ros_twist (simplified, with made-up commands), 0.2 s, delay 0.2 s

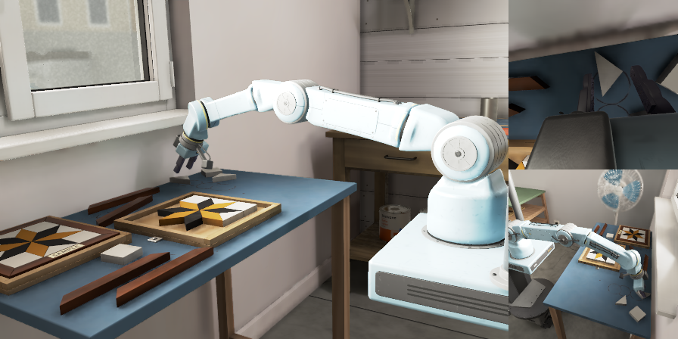R 882 -76 829, 54 3 -84, 5 -100 0, 49. Camera -136 1040 1146, 54 -81 -22, -83 -55 -4

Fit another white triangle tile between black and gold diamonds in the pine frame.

twist: {linear: {x: 0.000, y: 0.000, z: 0.000}, angular: {x: 0.00, y: 0.00, z: 0.00}}
gripper: {position: 0.049}
